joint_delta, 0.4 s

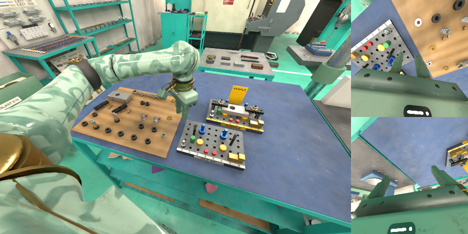R joints 133 63 -116 116 -121 82 -149, 533 -305 1059, 48 1 -88, 0 100 1, 110. L joints 93 48 -77 109 130 -121 75, 475 219 976, 1 -1 -100, 46 89 0, 32. Torso joints 286. Base. Camera 156 44 1323, 59 38 -71, 54 -84 0

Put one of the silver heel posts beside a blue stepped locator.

R499500500500499500501500 L453710536582497521378500 B500500500
